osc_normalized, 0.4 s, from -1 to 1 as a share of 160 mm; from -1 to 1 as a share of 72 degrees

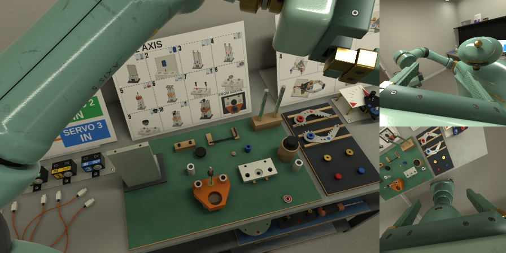R 401 -92 428, 0 0 -100, 0 -100 0, 110. L 293 120 637, -35 -94 -7, -85 34 -40, 110. Base. Camera 137 304 737, 58 5 -82, -2 -100 -7

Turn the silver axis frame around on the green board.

[0.000, 0.000, 0.000, 0.000, 0.000, 0.000, -1.00, 0.406, 0.227, 0.387, -0.254, 0.571, 0.082, -1.00, 0.000, 0.000, 0.000]
